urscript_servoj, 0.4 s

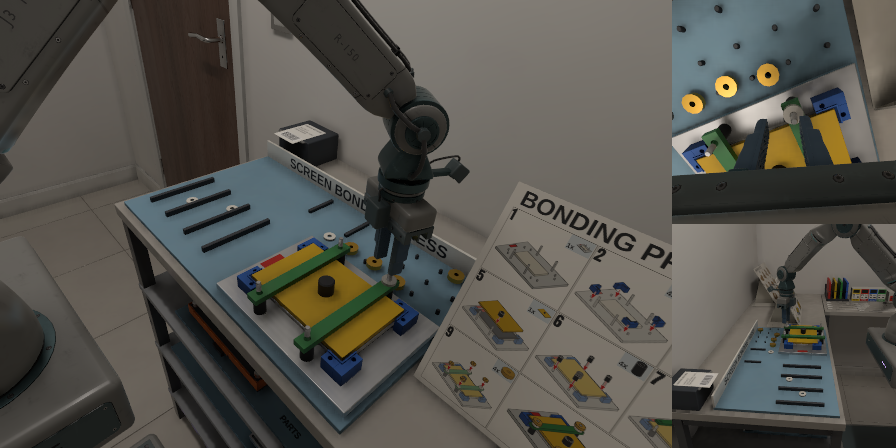R joints 1 39 -29 100 24 48 -21, 548 -196 921, 0 0 -100, -34 -94 0, 31. Torso joints 528. Base. Camera 121 -455 1323, 62 54 -58, 69 -72 7
servoj([0.0176, 0.6786, -0.5038, 1.7381, 0.4262, 0.8328, -0.3732])
rq_move(183)
set_torso([0.528])
set_base([0.000, 0.000, 0.0000])

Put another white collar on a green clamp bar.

servoj([-0.1785, 0.6770, -0.5274, 1.7236, 0.4326, 0.8569, -0.1921])
set_base([0.000, 0.000, 0.0001])
